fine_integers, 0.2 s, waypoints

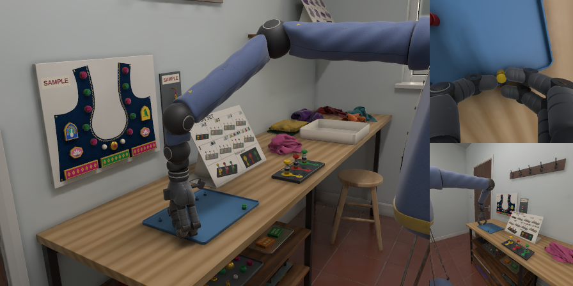R 747 165 14, 0 0 -100, -93 37 0, 7, tips 0 -17 158, 15 15 160, -15 10 159. Camera 3 915 581, 61 -75 -26, -78 -62 -4
74668,16514,1385,17559,-26013,-1,672,0,-1713,15841,1517,1465,16039,-1517,953,15908

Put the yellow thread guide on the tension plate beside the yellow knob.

74683,16480,2663,17560,-26015,0,430,0,-1555,15770,1517,1160,15939,-1517,1000,15903
